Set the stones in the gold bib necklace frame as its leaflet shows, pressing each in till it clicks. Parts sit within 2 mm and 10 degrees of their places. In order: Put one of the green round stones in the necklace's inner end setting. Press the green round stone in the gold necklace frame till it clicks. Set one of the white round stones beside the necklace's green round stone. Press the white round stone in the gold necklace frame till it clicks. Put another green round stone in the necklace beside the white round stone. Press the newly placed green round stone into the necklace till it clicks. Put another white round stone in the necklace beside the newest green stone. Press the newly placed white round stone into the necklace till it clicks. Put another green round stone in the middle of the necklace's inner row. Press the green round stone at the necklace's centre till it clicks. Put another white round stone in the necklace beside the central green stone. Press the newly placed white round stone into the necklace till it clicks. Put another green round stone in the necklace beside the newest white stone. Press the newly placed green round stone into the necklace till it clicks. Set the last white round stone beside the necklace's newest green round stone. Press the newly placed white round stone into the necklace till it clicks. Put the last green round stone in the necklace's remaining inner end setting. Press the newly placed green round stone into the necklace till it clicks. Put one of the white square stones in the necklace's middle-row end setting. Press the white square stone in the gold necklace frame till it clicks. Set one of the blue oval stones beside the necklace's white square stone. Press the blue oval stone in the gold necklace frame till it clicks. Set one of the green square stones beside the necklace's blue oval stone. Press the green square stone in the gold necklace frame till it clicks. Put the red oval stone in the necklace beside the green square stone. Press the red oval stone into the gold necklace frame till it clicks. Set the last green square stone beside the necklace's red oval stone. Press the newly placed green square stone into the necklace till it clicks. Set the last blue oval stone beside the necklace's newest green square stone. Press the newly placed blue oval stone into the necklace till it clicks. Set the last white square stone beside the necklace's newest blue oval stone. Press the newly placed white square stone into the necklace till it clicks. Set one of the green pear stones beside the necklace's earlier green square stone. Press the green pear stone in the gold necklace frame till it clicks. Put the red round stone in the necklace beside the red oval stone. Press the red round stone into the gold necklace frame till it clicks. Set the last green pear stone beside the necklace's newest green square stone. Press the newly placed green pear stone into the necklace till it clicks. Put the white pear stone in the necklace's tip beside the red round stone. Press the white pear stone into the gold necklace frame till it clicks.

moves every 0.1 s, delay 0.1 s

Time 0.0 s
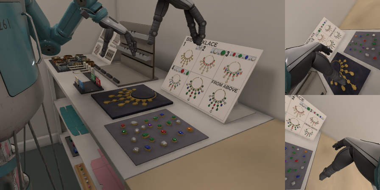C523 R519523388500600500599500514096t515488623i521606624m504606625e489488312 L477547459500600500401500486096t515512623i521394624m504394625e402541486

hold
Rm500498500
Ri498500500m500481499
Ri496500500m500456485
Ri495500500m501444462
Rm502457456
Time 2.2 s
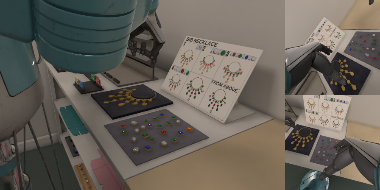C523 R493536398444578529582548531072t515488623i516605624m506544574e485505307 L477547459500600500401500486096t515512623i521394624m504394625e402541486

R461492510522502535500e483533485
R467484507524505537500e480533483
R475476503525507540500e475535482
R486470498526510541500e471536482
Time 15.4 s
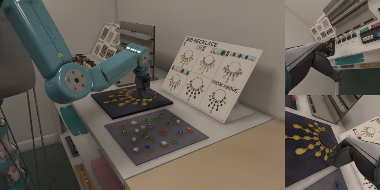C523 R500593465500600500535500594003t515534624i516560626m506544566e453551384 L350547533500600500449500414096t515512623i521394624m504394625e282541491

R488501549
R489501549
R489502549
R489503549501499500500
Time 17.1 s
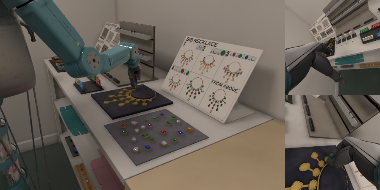C523 R490598509500600501534500594003t515534624i516560626m506544566e453547421 L350547533500600500449500414096t515512623i521394624m504394625e282541491

R499504500
R499503500
hold
hold
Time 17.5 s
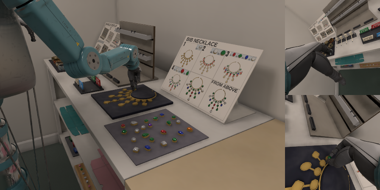C523 R490600509500600501534500594003t515534624i516560626m506544566e453547421 L350547533500600500449500414096t515512623i521394624m504394625e282541491

Rt501504499i501495498
R500501500t500501500i500498500
Rt500499500i500501500
Rt500499500i500502500
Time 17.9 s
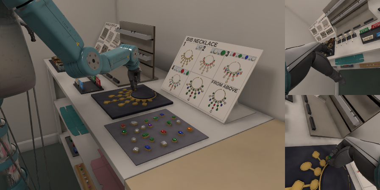C523 R490600509500600501534500594004t515533625i516560626m506544566e453547421 L350547533500600500449500414096t515512623i521394624m504394625e282541491

Rt500498500i500502500
R500499500t500498500i499503500
R500495500t500494500i499506500m500500501
R501492500t500493500m500500502
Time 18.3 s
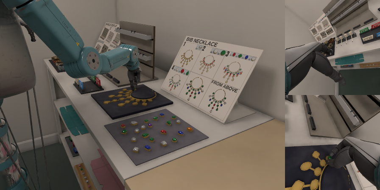C523 R490600509500600501534500594007t515531625i516562626m506544566e453547421 L350547533500600500449500414096t515512623i521394624m504394625e282541491

R502490504t500497500
R503490508m500500502
R504494512m500500502
R504498513m500500502e507491513
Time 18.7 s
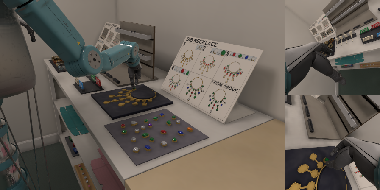C523 R491596511500600501534500594014t515526625i515567626m506544568e453546422 L350547533500600500449500414096t515512623i521394624m504394625e282541491

R503502509m500500502e508492507
R502505503m500500502e506496502
R500507500m500500502e502499500
R500506500i500499500m500500502
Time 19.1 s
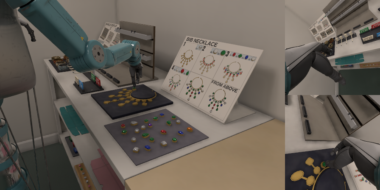C523 R492597514500600500534500594014t515527625i515568626m507544571e456543426 L350547533500600500449500414096t515512623i521394624m504394625e282541491

R500505499m500500502
R500505499i500499499m500500502
hold
hold
hold
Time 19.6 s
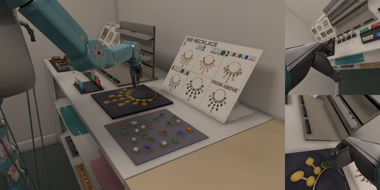C523 R492597514499600501534500594014t515526625i515567625m507544574e456542426 L350547533500600500449500414096t515512623i521394624m504394625e282541491

Rt500501499
R499504499
R499499499500499499500
R500491497500498499500
R502486484500497500500
R504485467500496500500
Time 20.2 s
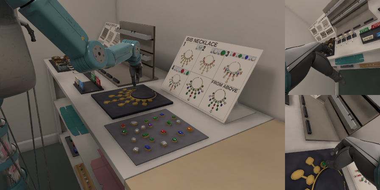C523 R492595513500600500533500595013t515527624i515567625m507544574e457543425 L350547533500600500449500414096t515512623i521394624m504394625e282541491

R505489454500495500500
R506493447500495500500t500500501
R506497444500494501500
R506498444500494501500
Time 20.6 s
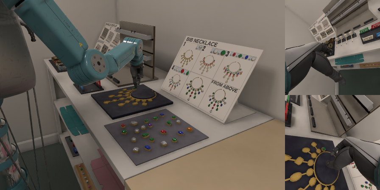C523 R494591493501600501526499597013t515527624i515567625m507544574e460547407 L350547533500600500449500414096t515512623i521394624m504394625e282541491

R506499444499495501500
R506500444499495500500
R506501444500495500500
R507502444500495501500
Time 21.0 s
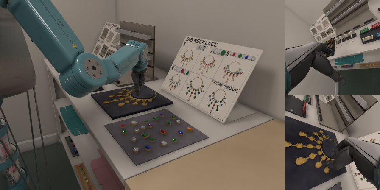C523 R496591470501600500518500598013t515527625i515567625m507544574e462545384 L350547533500600500449500414096t515512623i521394624m504394625e282541491

R507503444499495501500e497485454
R506503445499495500500
R506505445500495500500
R506506445500495501500
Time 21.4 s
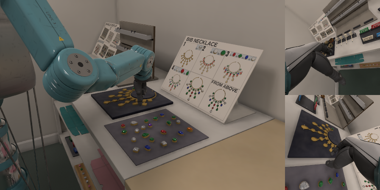C523 R498592446500600500511500599013t515527625i515567625m507544574e461539364 L350547533500600500449500414096t515512623i521394624m504394625e282541491

R506507448499495501500
R506508453499496500500
R504508463500496500500
R502507475500495500500
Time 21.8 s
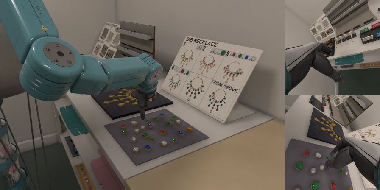C523 R501595425500600500504500600013t515527625i515567625m507544574e457531350 L350547533500600500449500414096t515512623i521394624m504394625e282541491

R502505487
hold
R500501499
hold
hold
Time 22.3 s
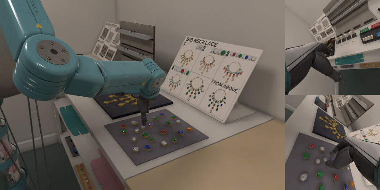C523 R501596420500600500501500600013t515527625i515567625m507544574e455530347 L350547533500600500449500414096t515512623i521394624m504394625e282541491

R500500500
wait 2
R500509500
R499518500
R499517501
R500511501
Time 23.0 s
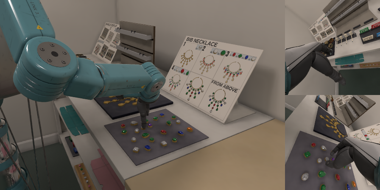C523 R501600420500600500501500600013t515527625i515567625m507544574e455532348 L350547533500600500449500414096t515512623i521394624m504394625e282541491

R500505500
hold
hold
R500500500
Rt500504500i500498501
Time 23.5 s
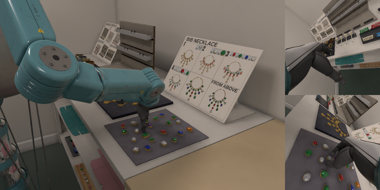C523 R501603420500600500501500600013t515527625i515567625m507544574e455533349 L350547533500600500449500414096t515512623i521394624m504394625e282541491

Rt500506500i500496501
Ri500495500
Rt500506500i501493500
Rt500505500i501493500
Rt500503500i500498500
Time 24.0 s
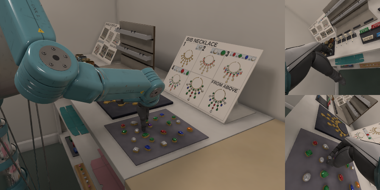C523 R501603420500600500501500600005t515533625i515562626m507544574e455533349 L350547533500600500449500414096t515512623i521394624m504394625e282541491

Rt501504498i501495498
Rt501506497i501494497m500500497
Rt501508498i501492498
Rm500500497
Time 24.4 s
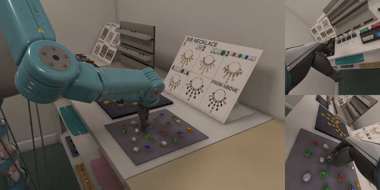C523 R501603420500600500501500600003t515534624i516560626m507544573e455533349 L350547533500600500449500414096t515512623i521394624m504394625e282541491

R500500500m500500497
Rm500500497
hold
R500500500m500500497
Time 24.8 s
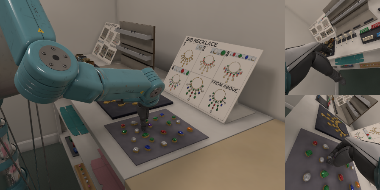C523 R501603420500600500501500600003t515534625i515560626m507544569e455533349 L350547533500600500449500414096t515512623i521394624m504394625e282541491

R500494501
R499487504
R497483516
R494483531
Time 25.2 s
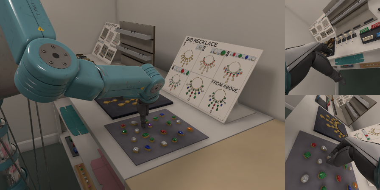C523 R500599421500600500501500600003t515534625i515560626m507544566e455532349 L350547533500600500449500414096t515512623i521394624m504394625e282541491

R492485543
R491489549
R490492551
R489494551e509517535
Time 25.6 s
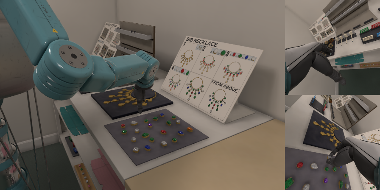C523 R497594440500600500501500600003t515534625i515560626m507544566e460534355 L350547533500600500449500414096t515512623i521394624m504394625e282541491

R489496551e505518538
R490497551
R490498551
R490499551
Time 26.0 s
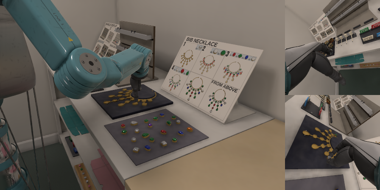C523 R493592462500600500501500600003t515534625i515560626m507544566e464540371 L350547533500600500449500414096t515512623i521394624m504394625e282541491

R490500551
R490501551
R489502551
R490503550
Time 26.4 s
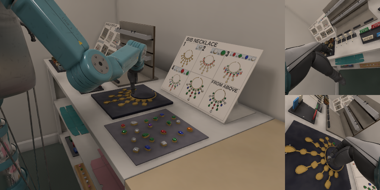C523 R489593483500600500501500600003t515534625i515560626m507544566e465545391 L350547533500600500449500414096t515512623i521394624m504394625e282541491

R491505547
R492507541
R494509526
R497509512
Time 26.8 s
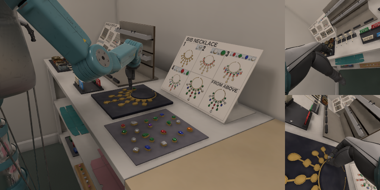C523 R486595502500600500500500600003t515534625i515560626m507544566e462545410 L350547533500600500449500414096t515512623i521394624m504394625e282541491

R499507504
hold
R500501500
hold
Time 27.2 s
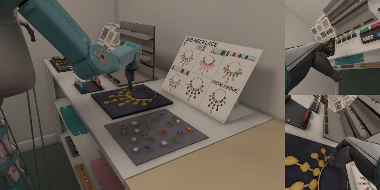C523 R485597504500600500501500600003t515534625i515560626m507544566e461544414 L350547533500600500449500414096t515512623i521394624m504394625e282541491

hold
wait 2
R500503500
R500506500
R500506500
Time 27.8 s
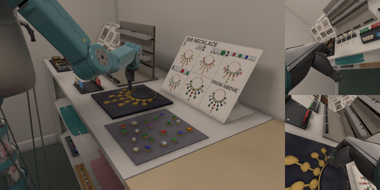C523 R485598504500600500501500600003t515534625i515560626m507544566e461544414 L350547533500600500449500414096t515512623i521394624m504394625e282541491

R500505500
hold
hold
hold
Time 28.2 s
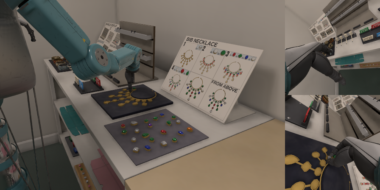C523 R485600504500600500501500600003t515534625i515560626m507544566e461545414 L350547533500600500449500414096t515512623i521394624m504394625e282541491

hold
hold
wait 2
R500501500t500504499i500496499
R500502500t499500500i500499500
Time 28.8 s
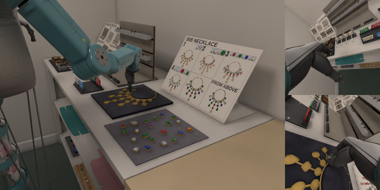C523 R485600504500600500501500600003t515534625i515560626m507544566e461545414 L350547533500600500449500414096t515512623i521394624m504394625e282541491

Rt500499500i500501500
Rt500498500i500502500
R501500499t500498500i500502500
R501499499t500497500i499503500
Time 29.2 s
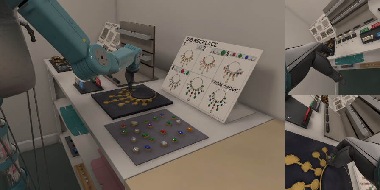C523 R485600504500600500501500600005t515533625i515562626m507544566e461545414 L350547533500600500449500414096t515512623i521394624m504394625e282541491

R500496500t500492499i499506499m500500502
R500493501i500505499m500500505
R500490505t500496499i500503499
R500490509m499500505
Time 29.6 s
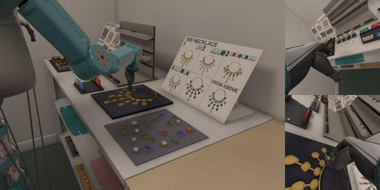C523 R485598504500600500501500600014t515526624i515567625m507544569e461545414 L350547533500600500449500414096t515512623i521394624m504394625e282541491

R499494513t500501500m499499503
R500498514m500500502
R500502509m500500502
R500505503
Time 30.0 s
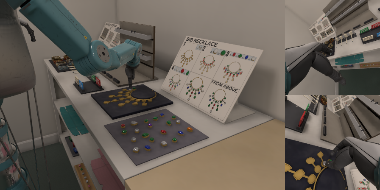C523 R485596509500600500501500600014t515526624i515567625m506543573e461543418 L350547533500600500449500414096t515512623i521394624m504394625e282541491

R500507500
R500506500
R500505500
hold
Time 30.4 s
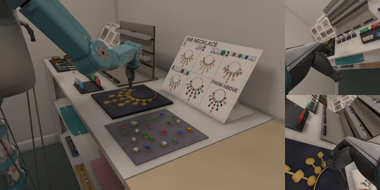C523 R485598509500600500501500600014t515526624i515567625m506543574e461543420 L350547533500600500449500414096t515512623i521394624m504394625e282541491

hold
R500499499500501500500t500502500
R500492496500502500500
R504486484500504500500
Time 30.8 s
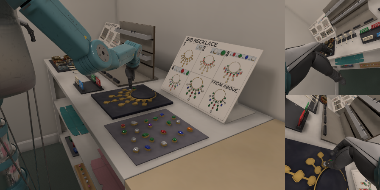C523 R485597509500600500501500600014t515527624i515567625m506543574e461543420 L350547533500600500449500414096t515512623i521394624m504394625e282541491

R508485468500505500500
R511489456500505500500t500499500
R512493451500505500500
R513496449500506501500e501504452
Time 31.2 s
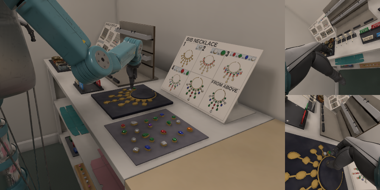C523 R489592495500600500508500600013t515527624i515567625m506543574e463545407 L350547533500600500449500414096t515512623i521394624m504394625e282541491

R513498449500506501500
R513500448500505500500
R513501448500505500500
R514503448499506500500
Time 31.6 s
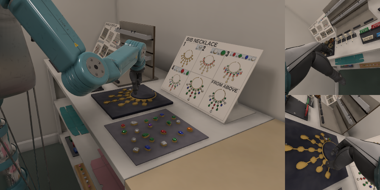C523 R494591473500600501517499599014t515527624i515567625m506543574e463545386 L350547533500600500449500414096t515512623i521394624m504394625e282541491

R514504449499506500500
R513504449500505500500
R513505449500505500500
R512508451499506500500e487489466
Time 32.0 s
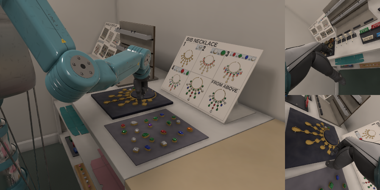C523 R499592451500600501525499597014t515527624i515567625m506543574e461541367 L350547533500600500449500414096t515512623i521394624m504394625e282541491

R512509454499506500500e486491472
R509509464500506500500
R506508476500505500500
R503505488
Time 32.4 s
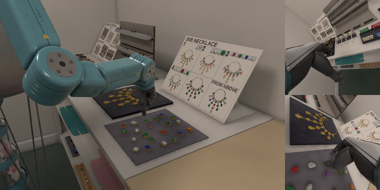C523 R503596434500600501533499594014t515526624i515567625m506543574e455536354 L350547533500600500449500414096t515512623i521394624m504394625e282541491

R501502496499501500500
hold
R500500500
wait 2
R500509500
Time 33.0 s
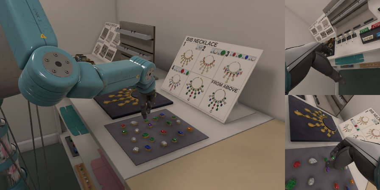C523 R504597431500600500535500594014t515526624i515567625m506543574e454536353 L350547533500600500449500414096t515512623i521394624m504394625e282541491

R500518501
R500517501
R500511500
R500505500
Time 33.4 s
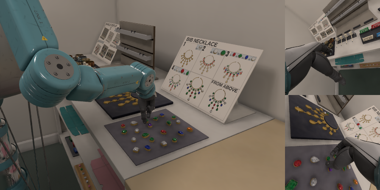C523 R504602432500600500535500594014t515526624i515567625m506543574e454538354 L350547533500600500449500414096t515512623i521394624m504394625e282541491

R500502500
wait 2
Rt500504500i500496500
hold
Ri500496500
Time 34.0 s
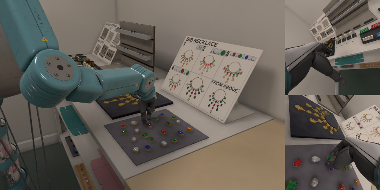C523 R504603432500600500535500594013t515527624i515567625m506543574e453538355 L350547533500600500449500414096t515512623i521394624m504394625e282541491

Rt500504500i500496500
Ri500496500
Rt500503500i501495500
Rt500503500i501495500
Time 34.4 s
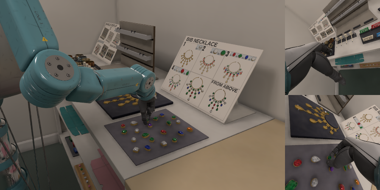C523 R504603432500600500535500594006t515532624i515562625m506543574e453538355 L350547533500600500449500414096t515512623i521394624m504394625e282541491

Rt500501500i500499500
Rt500503499i500496499m500500499
Rt500504499i500495498m500500497
Rt500506498i501494498
